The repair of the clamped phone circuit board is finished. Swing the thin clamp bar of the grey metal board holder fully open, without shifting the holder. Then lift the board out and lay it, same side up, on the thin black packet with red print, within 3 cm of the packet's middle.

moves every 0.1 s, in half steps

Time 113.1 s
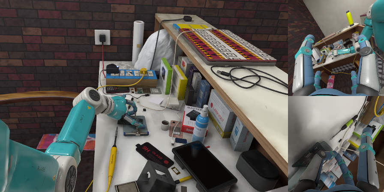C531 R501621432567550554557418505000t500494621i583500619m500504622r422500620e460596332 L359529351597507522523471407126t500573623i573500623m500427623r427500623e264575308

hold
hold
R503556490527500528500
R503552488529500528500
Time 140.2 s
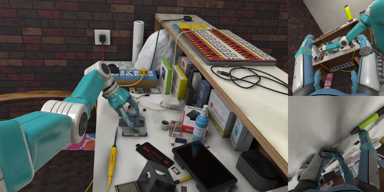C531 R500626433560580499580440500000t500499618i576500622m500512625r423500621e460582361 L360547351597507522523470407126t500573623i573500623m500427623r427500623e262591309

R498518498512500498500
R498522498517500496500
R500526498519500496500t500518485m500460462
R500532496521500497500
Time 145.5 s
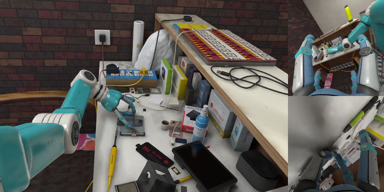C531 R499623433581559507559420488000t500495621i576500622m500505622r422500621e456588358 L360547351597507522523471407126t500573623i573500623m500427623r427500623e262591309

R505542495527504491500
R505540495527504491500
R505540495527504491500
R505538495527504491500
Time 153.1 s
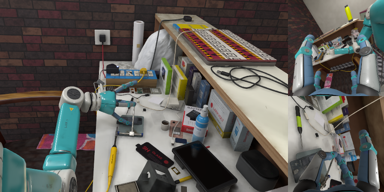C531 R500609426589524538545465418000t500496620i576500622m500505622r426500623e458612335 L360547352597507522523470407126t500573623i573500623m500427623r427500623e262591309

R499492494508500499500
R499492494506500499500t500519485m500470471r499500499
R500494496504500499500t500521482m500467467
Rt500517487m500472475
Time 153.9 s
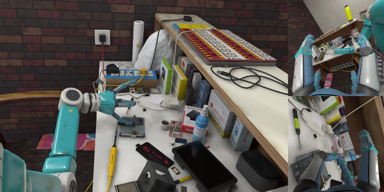C531 R499608425589522539544469416000t500500618i579500620m500506623r421500620e458613334 L360547352597507522523470407126t500573623i573500623m500427623r427500623e262591309

R500496498t500496505i517500488
Rt500501500m500490495
Rt500504498i498500502m500489494r495500497
R500498500500500500500t500503498i497500503m500491495r497500498
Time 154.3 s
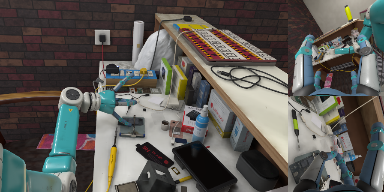C531 R499607425590521539544469416000t500496623i595500609m500505625r416500618e458613334 L360547352597507522523470407126t500573623i573500623m500427623r427500623e262591309

Ri496500503
Ri495500504
R500498498t500502499i495500504m500492496
Rm500493496r498500499
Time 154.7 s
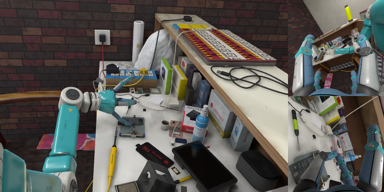C531 R499606425590521539544468416000t500496622i590500614m500505624r416500617e458613334 L360547352597507522523470407126t500573623i573500623m500427623r427500623e262591309

Ri497500502
R500494498t500500499i499500500m500495496r497500498
R500490498t500495500i504500497m500502498r496500497
R498486498t500491500i508500494m500508499r490500493
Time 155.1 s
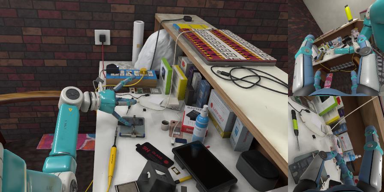C531 R500606425589521539544468416000t500494622i588500615m500505624r414500616e458613334 L360547352597507522523470407126t500573623i573500623m500427623r427500623e262591309

R498484500t500491501m500509500r490500492
R498484500i506500495
R500484498t500498500
R500488498m500501500
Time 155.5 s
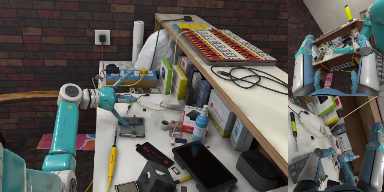C531 R499603425589521539544469416014t500486623i595500609m500514623r404500609e458612335 L360547352597507522523470407126t500573623i573500623m500427623r427500623e262591309

Rt500501500
hold
hold
hold
R500500500492496503500
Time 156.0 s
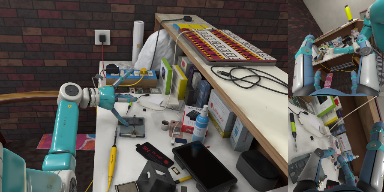C531 R499603425589522539545468416013t500487623i596500608m500514623r404500608e458612335 L360547352597507522523470407126t500573623i573500623m500427623r427500623e262591309

R501502504483492508500
R503504506476490511500
R505506509470488510500
R505508509468486512500
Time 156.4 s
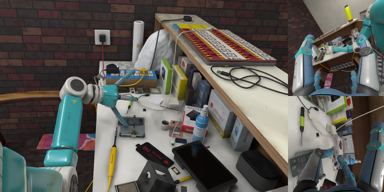C531 R500605427584536541554456428013t500487623i596500608m500514623r404500608e458611337 L360547352597507522523470407126t500573623i573500623m500427623r427500623e262591309

R505508509468486514500
R505508509468486514500
R505510509468486512500
R505510507470486512500
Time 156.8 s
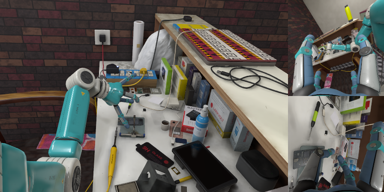C531 R500608430575553539566447446013t500487623i596500608m500514623r404500608e459607341 L360547352597507522523470407126t500573623i573500623m500427623r427500623e262591309

R503510504470486514500
R505512507470488518500
R505514507471492521500
R505516507473494523500
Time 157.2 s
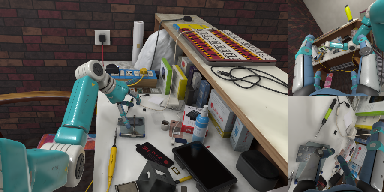C531 R501612431563571531577447464013t500487623i596500608m500514623r404500608e460602347 L360547352597507522523470407126t500573623i573500623m500427623r427500623e262591309

R505516505475494525500
R504516502473492525500
R504518502473492523500
R503518504473492523500
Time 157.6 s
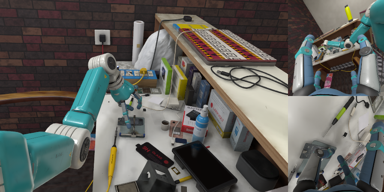C531 R501617432548586518587456479013t500487623i596500608m500514623r404500608e462594354 L360547352597507522523470407126t500573623i573500623m500427623r427500623e262591309

R503518504473494525500
R504520502477494521500
R504522500480496518500
R504522500484498514500
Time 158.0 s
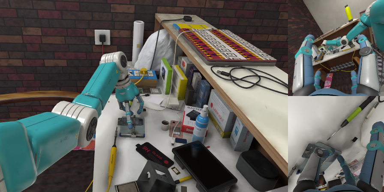C531 R501622432534594503594467489013t500487623i596500608m500514623r404500608e466582360 L360547352597507522523470407126t500573623i573500623m500427623r427500623e262591309

R502516500491500509500
R500510496493500505500
R501502494496500501500
R501500492496500500500
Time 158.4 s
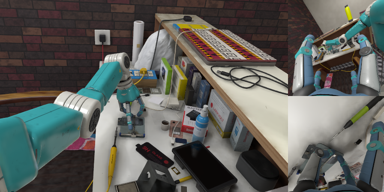C531 R501624432531595499595469491012t500488622i596500608m500514623r404500608e467577362 L360547352597507522523470407126t500573623i573500623m500427623r427500623e262591309

R501500492
R501500492498500500500t500498501
R501500492498500500500
hold
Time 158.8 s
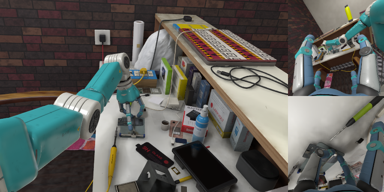C531 R501624431531595497595469491012t500488622i596500608m500514623r404500608e467578362 L360547352597507522523470407126t500573623i573500623m500427623r427500623e262591309

Rt500497502
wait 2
Rt500496502
hold
Rt500495502
hold
Rt500497502m500497500
R500502498502498500500t500499501m500495500
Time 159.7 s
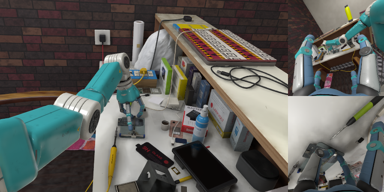C531 R501624431531595497595469492011t500488623i596500608m500513623r404500608e467578362 L360547352597507522523470407126t500573623i573500623m500427623r427500623e262591309

R500502496504496500500m500495500
R500502496t500499500m500494499
Rm500494500
Rt500502499m500495497
Rt500513493i497500503m500480486r503500503
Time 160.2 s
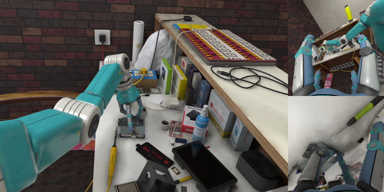C531 R501624430531595500595469493006t500489622i596500608m500508624r404500608e467580361 L360547352597507522523470407126t500573623i573500623m500427623r427500623e262591309

Rt500523485i495500504m500468471r505500504
Rt500525480m500464464r505500504
Rt500523482i495500504m500466467r505500504
Rt500517489i495500504m500471477r505500504
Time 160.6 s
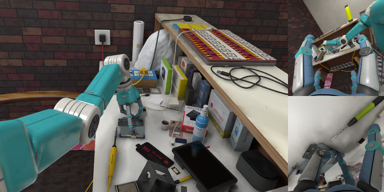C531 R501625430531595499595470493001t500493620i591500612m500508623r409500612e467581361 L360547352597507522523470407126t500573623i573500623m500427623r427500623e262591309

Rt500510495i495500504m500478485r505500504
Rt500508496i494500504m500480487r506500504
Rt500509495i494500504r506500504
R500498502500496498500i494500504r506500504
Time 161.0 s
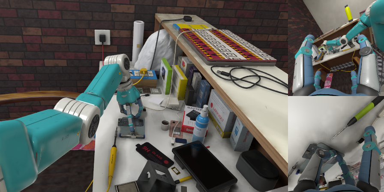C531 R502624430531595499595469493002t500492622i585500617m500508623r415500617e467581361 L360547352597507522523470407126t500573623i573500623m500427623r427500623e262591309

R497498506500492498500t500510494i494500503r506500503
R497498508500490498500t500511493m500479485r505500503
R497498510500490498500t500514491m500475481
R497498510500490498500t500517489i496500502m500471476r505500502
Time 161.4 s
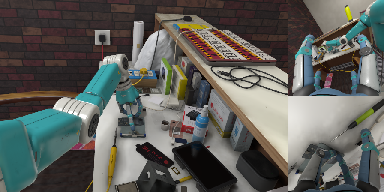C531 R501625432532595501595468499002t500492621i579500620m500508623r418500619e467580361 L360547352597507522523470407126t500573623i573500623m500427623r427500623e262591309

R499498510500490498500i496500502r503500502
R499498508500490496500t500518487m500468472r503500501
R499498508502490496500t500521485m500466468r504500502
R499500506502492498500t500518487m500468472r503500501
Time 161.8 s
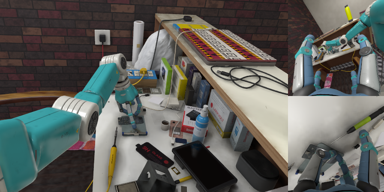C531 R500624434534594504594466506001t500492621i576500622m500507623r420500620e466580361 L360547352597507522523470407126t500573623i573500623m500427623r427500623e262591309

R500500502t500520485m500466468r504500502
Rt500521484m500468470r504500502
Rt500521484m500469471
Rt500519485m500468468
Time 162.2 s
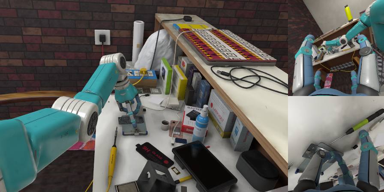C531 R500624434534594505594465507000t500496619i576500622m500505621r422500621e466580361 L360547351597507522523470407126t500573623i573500623m500427623r427500623e262591309

Rm500467467
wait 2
R500506498501502494500
R500508498504504486500
R500510496504504480500
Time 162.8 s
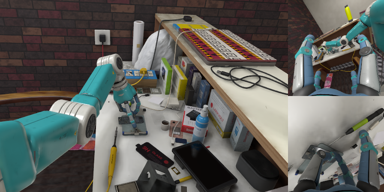C531 R500624434541591506591459505000t500496619i576500622m500505622r422500621e465581361 L360547351597507522523470407126t500573623i573500623m500427623r427500623e262591309

R500512496504504480500
R502514496504504482500
R502514496504504482500
R502516496504504482500
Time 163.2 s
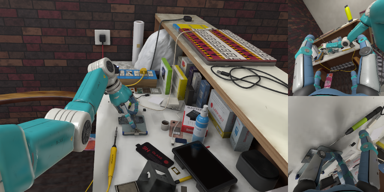C531 R500624434554584508584446502000t500497618i576500622m500506622r422500621e463586359 L360547351597507522523471407126t500573623i573500623m500427623r427500623e262591309

R504518497502504482500
R505520495500502482500
R507522495500502482500
R507522495500504482500
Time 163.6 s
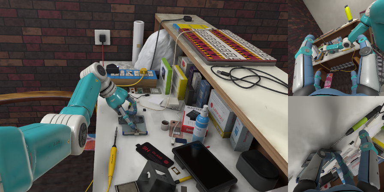C531 R499625434565575509576435500000t500498617i576500622m500506622r423500621e461588357 L360547351597507522523471407126t500573623i573500623m500427623r427500623e262591309

R507524495500504482500
hold
hold
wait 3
R509514495500502504500t500514490i502500499m500468470r500500499
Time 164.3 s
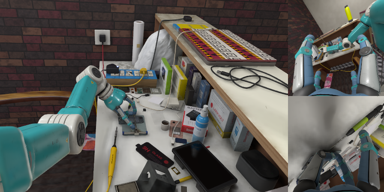C531 R499625434570570509571429499000t500499617i576500622m500506622r423500621e460588357 L360547351597507522523471407126t500573623i573500623m500427623r427500623e262591309

R508508497497502508500t500504497i510500495m500481485r496500498
R506500499495502507500t500493504i512500493m500499497r486500492
R506494499495502509500t500488506i514500491m500507501r485500491
R506494499496500516500t500487507i511500492m500508502
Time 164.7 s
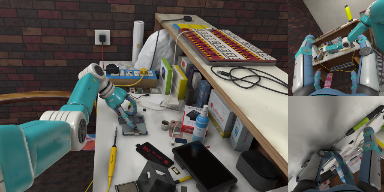C531 R500624434567574506574433501001t500493620i586500616m500507621r412500615e460586359 L360547352597507522523470407126t500573623i573500623m500427623r427500623e262591309

R504494499497500522500t500490505i510500493m500508503r494500495
R504498499499500526500t500492503m500504501
R504500499499500528500t500493503i504500497m500501500r496500497
R504500499497500528500t500492503m500499500r496500497
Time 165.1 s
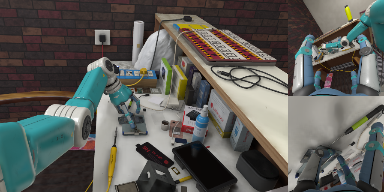C531 R500624434552585505585448502012t500489622i596500609m500514623r408500613e463583360 L360547351597507522523470407126t500573623i573500623m500427623r427500623e262591309

R504500499497500526500m500499500
R502502498497500526500t500492503r497500497
R502502498497500526500r497500497
R502502498498500518500r497500497
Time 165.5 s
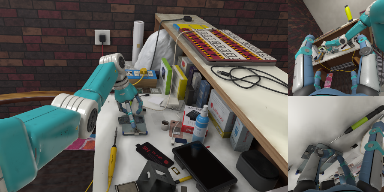C531 R501624435535594503594465504012t500487623i596500608m500513623r407500611e466577362 L360547352597507522523470407126t500573623i573500623m500427623r427500623e262591309

Rt500492503r498500498
R498502498
Rt500493503
Rr498500498
hold
Rt500494503r498500498
Rr496500496
Rt500496503m500499500
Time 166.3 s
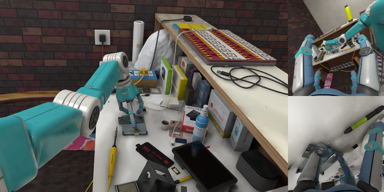C531 R501624435532595503595468504013t500486623i596500608m500513623r409500613e467576363 L360547351597507522523470407126t500573623i573500623m500427623r427500623e262591309

R499504496t500504501m500495500
R500506496500502502500t500506500
R502506496500502504500t500507499m500494499
R504504497500502504500t500501499m500497499
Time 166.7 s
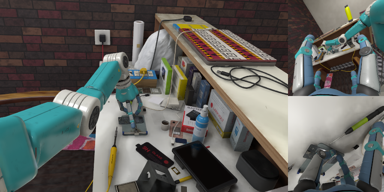C531 R500624435530595503595470503005t500491624i596500608m500510624r408500612e467576363 L360547351597507522523470407126t500573623i573500623m500427623r427500623e262591309

R504506497t500512493i498500501m500482489r497500498
Rt500522484i496500503m500469475r499500500
Rt500527478i495500504m500463464r503500502
Ri495500504r506500504
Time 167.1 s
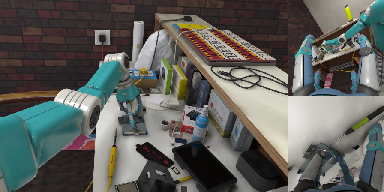C531 R500624435529596502596471503002t500493622i593500611m500509623r408500612e468576363 L360547352597507522523470407126t500573623i573500623m500427623r427500623e262591309

Ri495500504m500464466r506500504
Ri495500504m500465467r503500502
R502506496i494500504m500468470
hold
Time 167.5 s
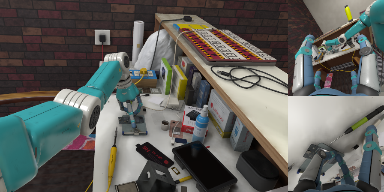C531 R500624435530595503595470503000t500494622i587500615m500506621r417500619e467576363 L360547351597507522523470407126t500573623i573500623m500427623r427500623e262591309

Ri494500504r498500499
Ri494500503
Ri494500503
hold
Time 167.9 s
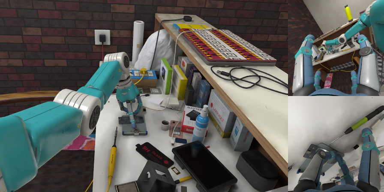C531 R500624435530595503595470503000t500494622i580500620m500506621r416500618e467576363 L360547351597507522523470407126t500573623i573500623m500427623r427500623e262591309

Ri495500502
R502506496498502502500
hold
hold
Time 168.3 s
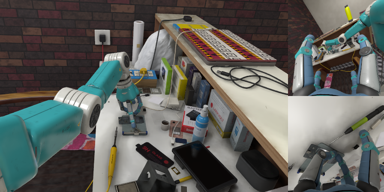C531 R500624435529596502596471502000t500494622i576500621m500506621r416500618e468575363 L360547351597507522523470407126t500573623i573500623m500427623r427500623e262591309

R502506496500500500500
R500506496501500492500
R500506496500500484500
R499508496500500482500
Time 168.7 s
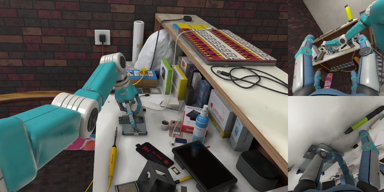C531 R500624435537593503593463503000t500498619i576500621m500507622r415500618e466578362 L360547351597507522523470407126t500573623i573500623m500427623r427500623e262591309

R500508496502500482500t500521483m500466468
R499508496502500480500
R499508496500500480500
R499508496500502480500
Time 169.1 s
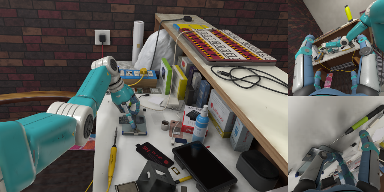C531 R500624434550587505587450502000t500499619i576500621m500508622r415500618e463582360 L360547351597507522523470407126t500573623i573500623m500427623r427500623e262591309

R497510496502502480500
R497510496502500480500
R497510496501500478500t500518485m500464466
R497510496501500478500
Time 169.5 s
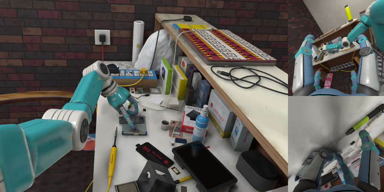C531 R500625434563577506578437500000t500501618i576500621m500508623r415500618e461586359 L360547351597507522523470407126t500573623i573500623m500427623r427500623e262591309

R497510496502500480500
Rm500464465
hold
R500508498
